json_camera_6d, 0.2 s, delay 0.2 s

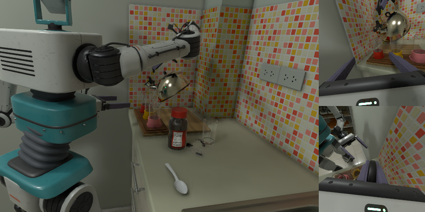R -20 -208 1104, -68 62 39, 26 -29 92, 21. L -205 -24 1114, 76 -4 65, 64 28 -72, 128. Base. Camera 437, 5 -95 -32
{"right": {"position": [-0.020, -0.208, 1.104], "rotation": [-0.682, -0.731, -0.035, 0.264, -0.290, 0.920], "gripper": 0.021}, "left": {"position": [-0.205, -0.024, 1.114], "rotation": [0.149, -0.960, -0.239, 0.637, 0.278, -0.719], "gripper": 0.128}, "base": [0.000, 0.000, 0.000]}

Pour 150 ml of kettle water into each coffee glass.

{"right": {"position": [-0.022, -0.212, 1.103], "rotation": [-0.713, -0.700, -0.018, 0.265, -0.293, 0.919], "gripper": 0.000}, "left": {"position": [-0.205, -0.024, 1.113], "rotation": [0.148, -0.960, -0.239, 0.636, 0.278, -0.719], "gripper": 0.128}, "base": [0.000, 0.000, 0.000]}
